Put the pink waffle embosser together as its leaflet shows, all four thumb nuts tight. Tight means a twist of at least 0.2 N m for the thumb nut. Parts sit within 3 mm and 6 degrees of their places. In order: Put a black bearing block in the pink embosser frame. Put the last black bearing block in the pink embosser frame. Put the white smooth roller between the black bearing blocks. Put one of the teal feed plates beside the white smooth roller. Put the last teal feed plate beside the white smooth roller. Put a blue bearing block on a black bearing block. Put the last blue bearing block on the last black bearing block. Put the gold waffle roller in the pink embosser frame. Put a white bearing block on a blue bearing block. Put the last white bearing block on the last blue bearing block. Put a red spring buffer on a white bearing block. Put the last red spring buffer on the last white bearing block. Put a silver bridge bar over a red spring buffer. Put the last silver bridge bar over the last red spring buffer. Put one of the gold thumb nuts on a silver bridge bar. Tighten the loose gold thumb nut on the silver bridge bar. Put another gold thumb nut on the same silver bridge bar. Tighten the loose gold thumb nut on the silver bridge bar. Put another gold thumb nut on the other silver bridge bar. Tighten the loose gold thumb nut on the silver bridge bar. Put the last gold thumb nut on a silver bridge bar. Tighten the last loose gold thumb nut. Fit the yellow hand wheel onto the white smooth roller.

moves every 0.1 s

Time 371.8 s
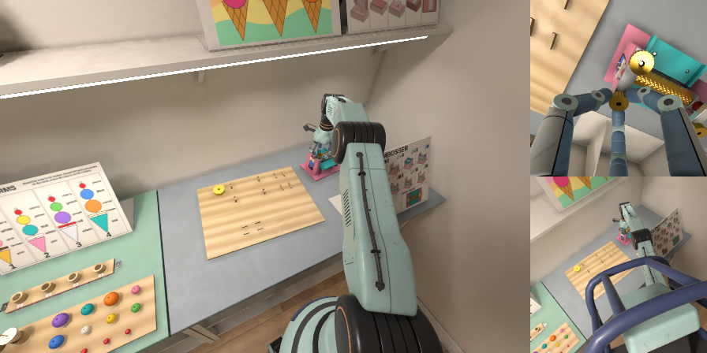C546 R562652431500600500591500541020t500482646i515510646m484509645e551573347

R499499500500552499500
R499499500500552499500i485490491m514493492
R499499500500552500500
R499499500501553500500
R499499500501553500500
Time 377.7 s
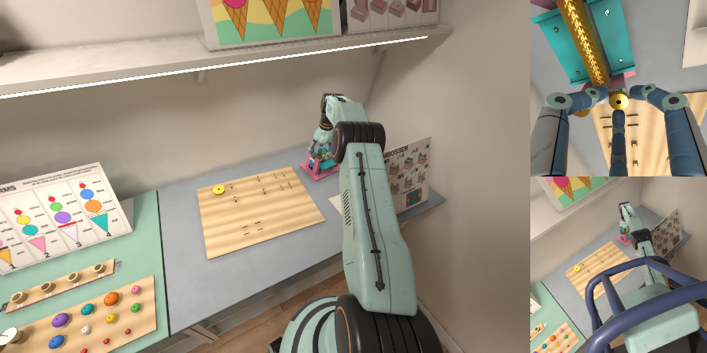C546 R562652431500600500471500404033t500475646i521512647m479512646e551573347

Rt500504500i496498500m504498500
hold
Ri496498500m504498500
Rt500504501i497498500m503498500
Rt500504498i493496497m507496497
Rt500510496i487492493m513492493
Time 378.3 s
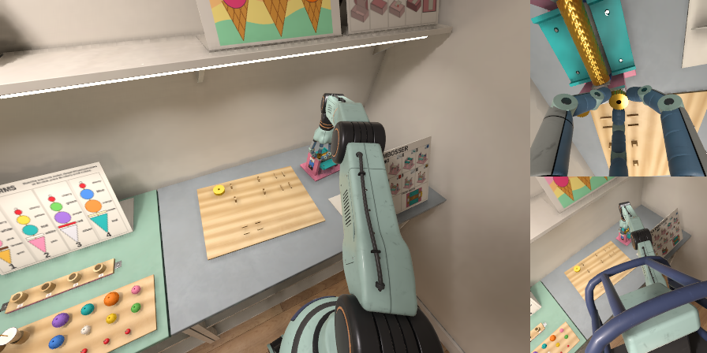C546 R562652431500600500470500404022t500481646i517510646m484509646e551573347

R500500500500504500500t500510495i486492492m513492492
R500499500500522500500t500508496i488493494m511494494
R500499500500541500500t500507497i489494495
R500499500500550500500t500508496i488494494
R500499500500553500500t500510496i486493493m512492494
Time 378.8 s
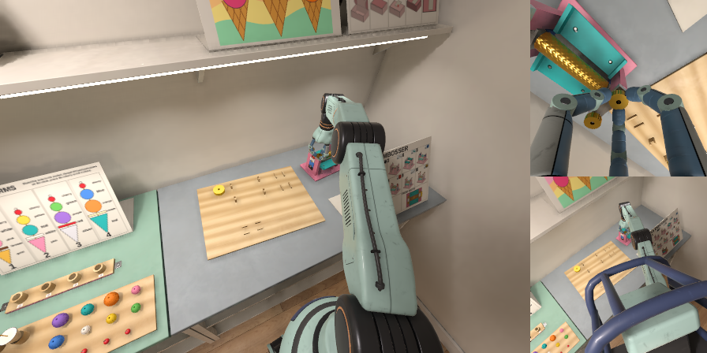C546 R562652431500600499427499431021t500481646i517509646m485509645e551573347

R500499500500553500500t500511495i484492491m514491492
R500499500500553500500t500512495i483491491m515491492
R500499500500552499500i483492491
R500499499500552499500
R499499499500552500500
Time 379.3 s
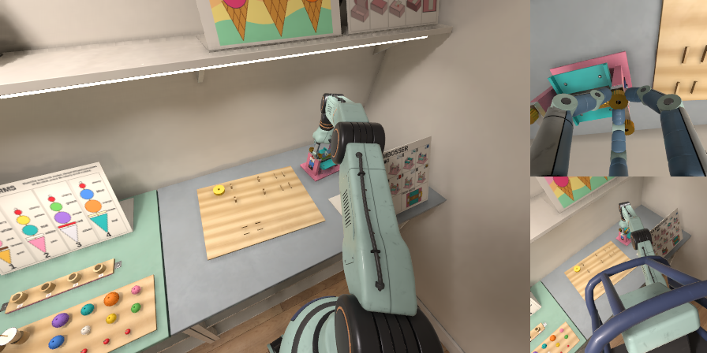C546 R562652431500600499406500533020t500481646i516509646m485508646e551573347

R499499499500552500500t500511495i485493492m514492492
R500499499500552500500
R499499499500553500500t500510495i487493493m513493493
R499499500500552500500
R499499500500552500500
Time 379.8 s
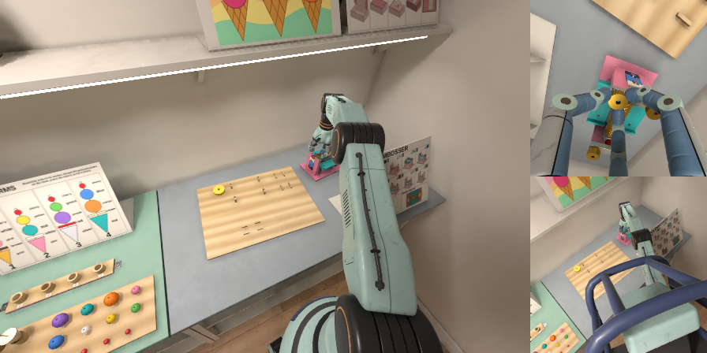C546 R562652431500600499476501597021t500481646i516509646m485508646e551574347

R499499499501552500500
R499499499501552500500
R499499500500553500500
R499499500500553500500t500510495i486493492m515492492
R499499500500553500500
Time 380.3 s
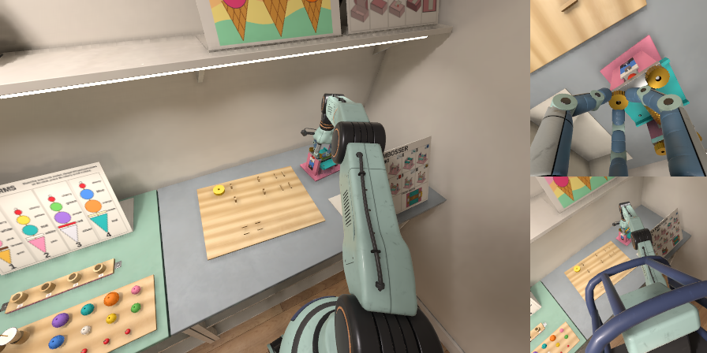C546 R562652431500600499568500573020t500482645i516509646m485509646e551573347

R498499500500553500500
R499499500500553500500t500510495i485492492
R499499500501553500500t500511495m516491491
R499499501501552499500i484491492
R499499501500552500500
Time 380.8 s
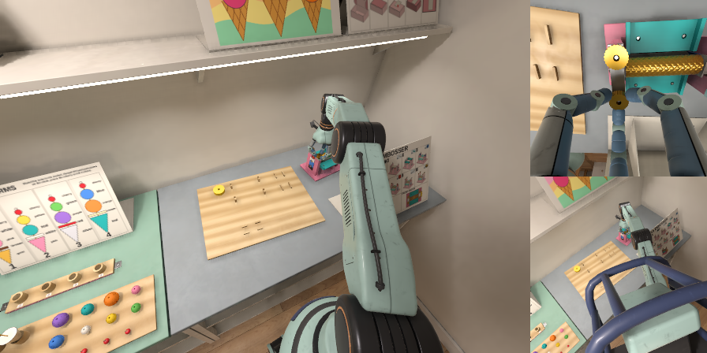C546 R562652431500600500600500493020t500482645i516509646m485509646e551573347

R499499501500553500500
R499499501500553500500
R499499500500553500500
R500499500501552499500t500509496i484492492m514490492
R500499500500552499500
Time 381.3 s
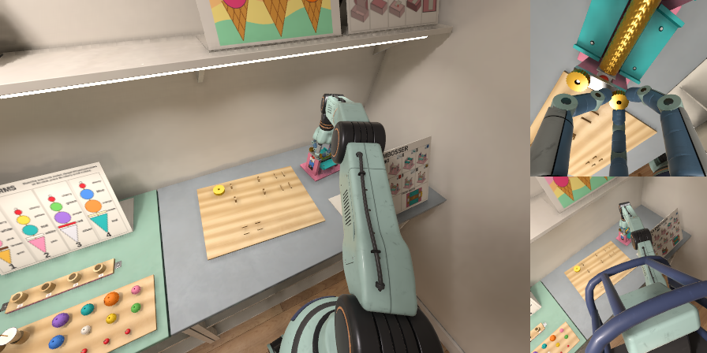C546 R562652431500600500540499408020t500482645i516510646m485509646e551573347

R500499501500549500500
R500499501500530500500i485493492m513492492
R500499500500510500500t500509496m513492493
Rt500508496i486493493
hold
Rt500506497i490495495m509494495
Rt500502499i496498498m503498498
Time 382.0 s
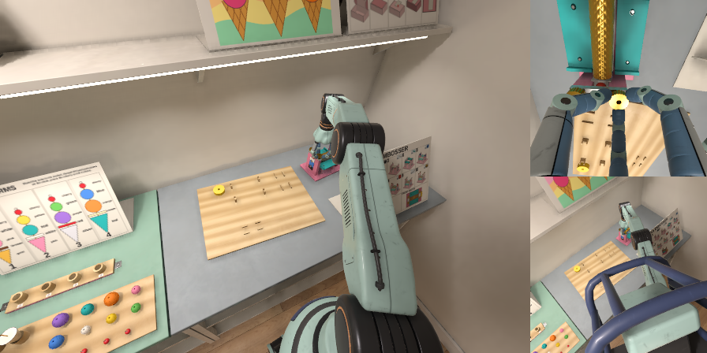C546 R562652431500600499504499400021t500481645i516510646m485509646e551573347

R500498500500499500500t500499500i501501500m499501500
R500498500500493500500t500497500i503502500m497502500
R499498500500483500500t500496500i503502500m497502500
R499499500500467500500
R500500500500453500500i502501500m497501500
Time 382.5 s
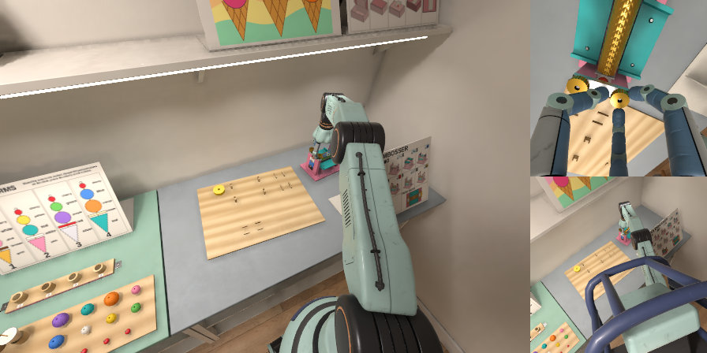C546 R562651431500600499540499408029t500477646i520512646m481511646e551573347

R501501500500446500500m498501500
R500501500500444501500t500499501i501500500m498501500
R500500500500446501500t500498501i501500500
R500500500500446500500
R500500500500445500500
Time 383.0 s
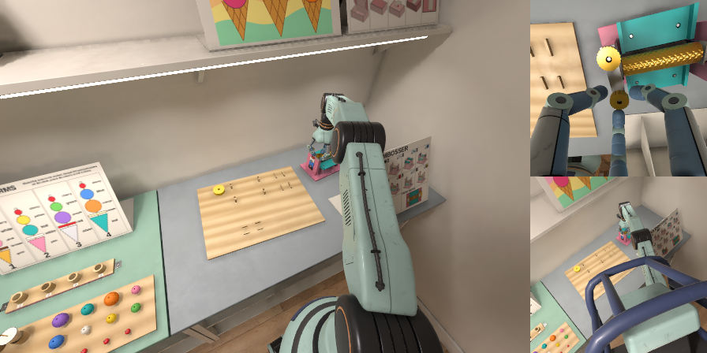C546 R562651431500600500597500478033t500475647i521512646m479512646e551573347

R500500500500445500500
R500500500500445500500
R500500500500445500500
R500500500499445500500
R500500500499444500500
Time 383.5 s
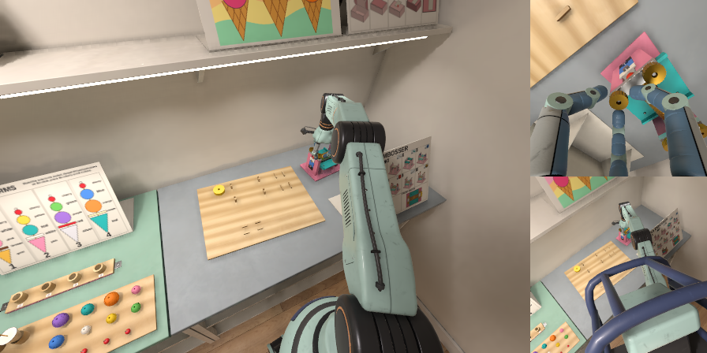C546 R562651431500600499561500579033t500475647i521512646m479512646e551573347

R500500500500444501500
R500500500500446501500
R500500500500446500500
R500500500500445500500
R500500500499445500500
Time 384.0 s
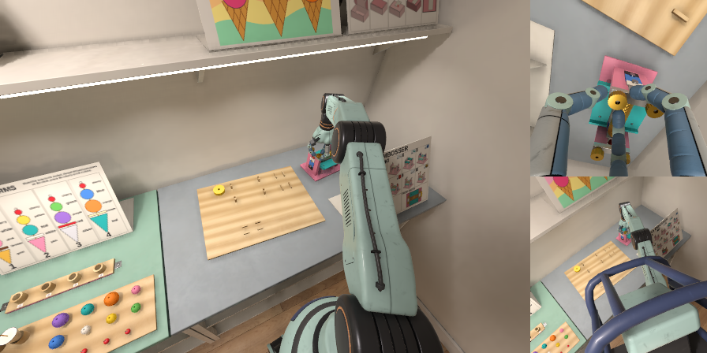C546 R562651431500600500463500593033t500475647i521512646m479512646e551572346

R500500500499446500500
R500501500500445500500
R500501500500445500500
R500500500500445500500
R500500500500445500500
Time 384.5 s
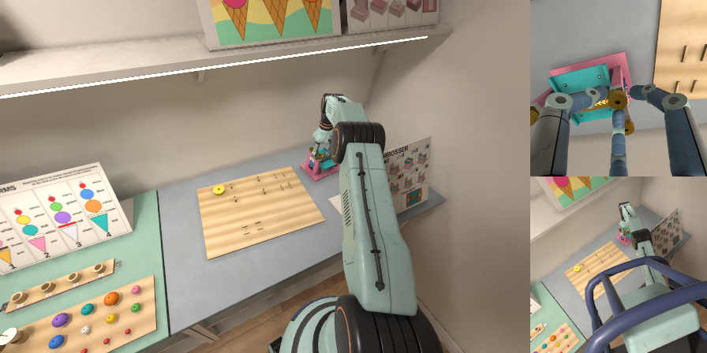C546 R562652431500600500401500515033t500475647i521512646m479512646e551573347

R500500500500445500500
R500500500500446500500
R500500500500445500500
R500500500500445500500
R500500500500445500500
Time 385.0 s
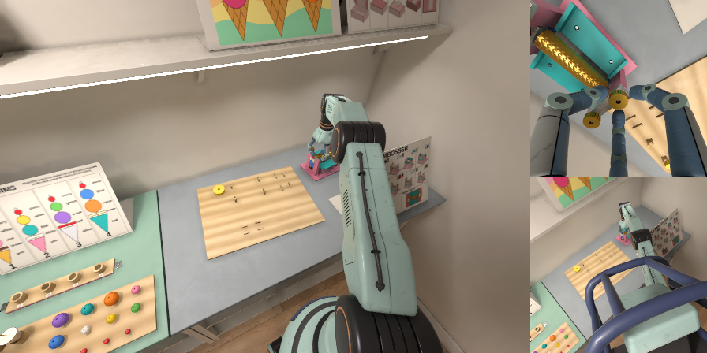C546 R562652431500600500429500429033t500475647i521512646m479512646e551573347

R500500500500450500500
R500500500499468500500
hold
R500500500500498500500
R500500500
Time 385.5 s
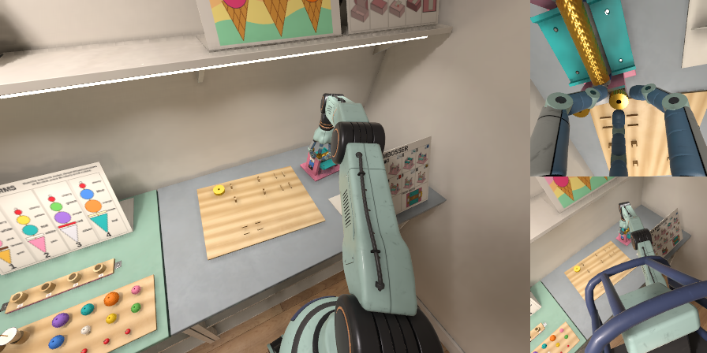C546 R562652431500600499471499404033t500475647i521512646m479512646e551573347

hold
Rt500505500i496498500m503498500
hold
Rt500505500i496498500m504498500
Rt500503500i497498500m504498500
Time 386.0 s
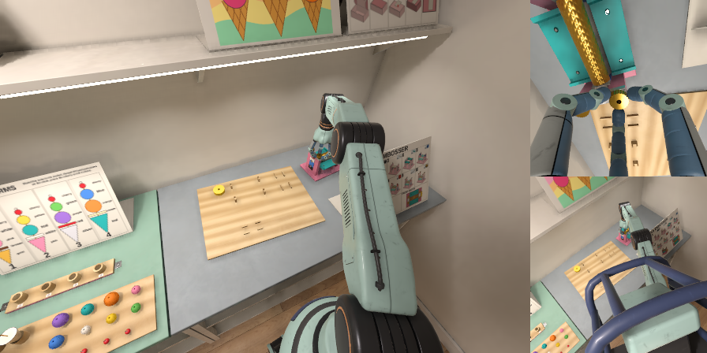C546 R562652431500600499471499404025t500480647i518511647m482510646e551573347

Rt500504498i495497498m505497498
Rt500508496i489494495m509495495
R500500500500504500500t500506497i492495496m506497497
R500500500500522500500t500506498i492495496m506496497
R500500500500541500500t500507497i490494495m507496496
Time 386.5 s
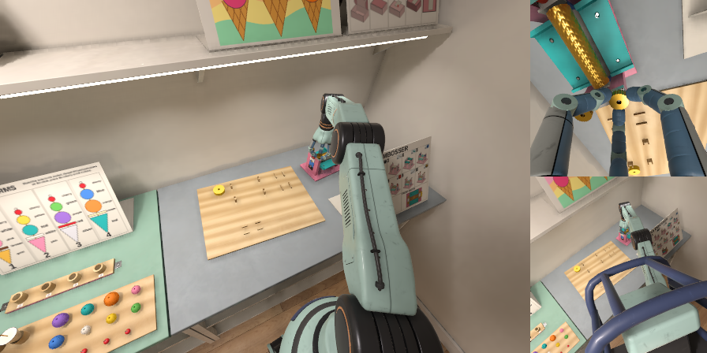C546 R562652431500600499457499410022t500481646i517509646m484509645e551573347

R500500500500550500500t500509496i488494494m509494495
R500500500500553500500t500510495i486493493m510494494
R499500500500553500500t500511495i485493492m511493494
R499500499500553500500t500512494i484492491m512492493
R499499499500553499500i483492491m513492493
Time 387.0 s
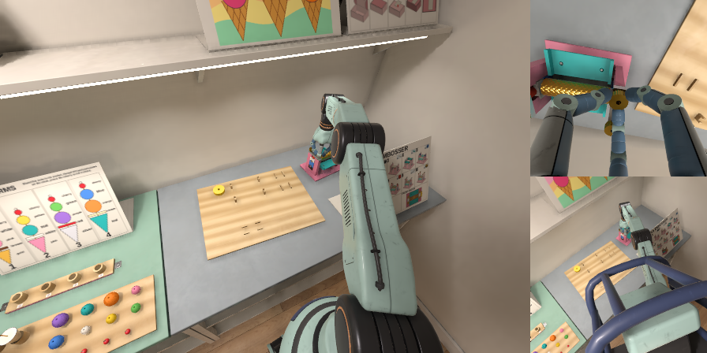C546 R562652431500600499400500494020t500482646i516509645m484508645e551573347

R499499500500552499500t500513494
R499499500501552500500i484491491m515492492
R499499500501552500500
R499499500500553500500
R499499500500553500500
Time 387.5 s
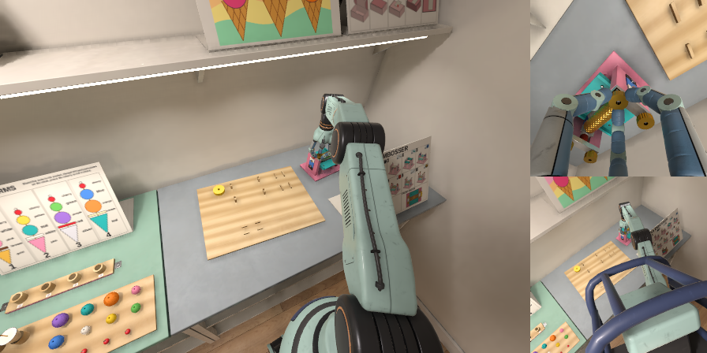C546 R562652431500600499432501574020t500482646i516509645m484508645e551573347

R499499500500553500500
R499499500500552500500
R499499500501552500500
R499499500501553500500
R499499500500552500500
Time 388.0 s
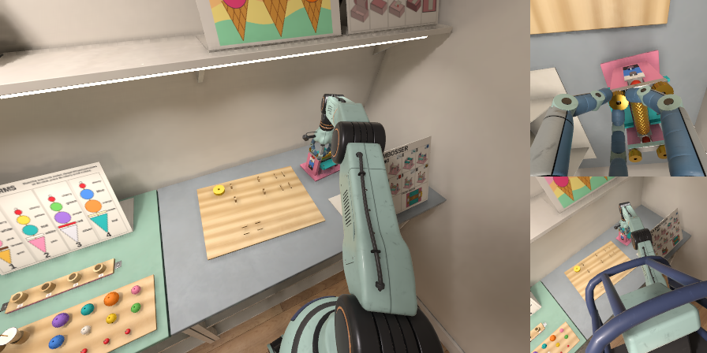C546 R562652431500600499534500594020t500482646i516509645m484509645e551573347

R499499500500552500500
R499499500500553500500
R499499500501552500500i485491492m514493493
R499499501501553499500
R499499501500552500500
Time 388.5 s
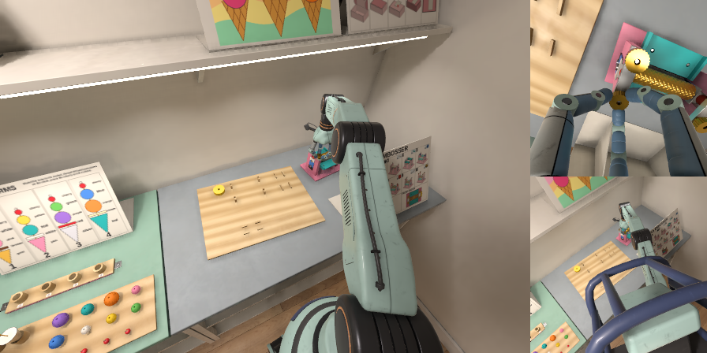C546 R562652431500600500595500532020t500482646i516509646m484509645e551573347

R499500501500553500500t500511495i485492492
R500500500500552500500
R500499500500553500500t500510495i486492492m513492493
R500499500500552499500
R500500500500553499500
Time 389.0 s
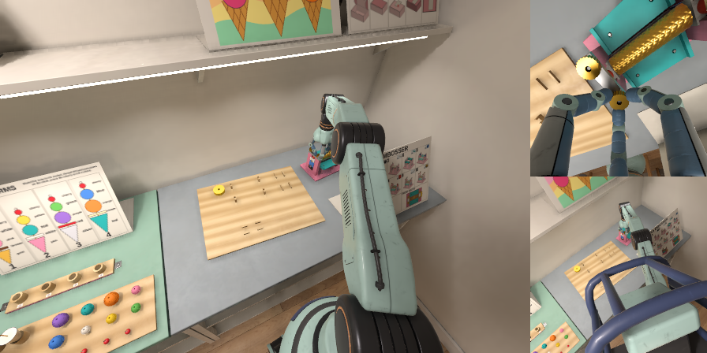C546 R562652431500600499573499431020t500483646i516510646m484509645e551573347

R499500500501553500500
R500499500501553500500
R500499500500549500500
R500500500500530500500
R500499500500511500500
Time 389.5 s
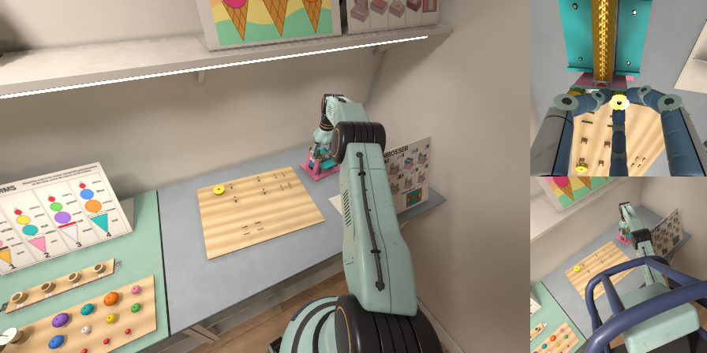C546 R562652431500600500505500400020t500482646i517509646m485509645e551573347

Rt500508496i487493493m510494495
Rt500507497i489495495m508496496
Rt500505498i492496496m506497497
Rt500502499i497499499m502499499
R499498500500498500500t500499500i501500500m499500500
R499498500500492500500t500497500i502501500m498501500
R500498500500483500500t500497500i503501500m497502500
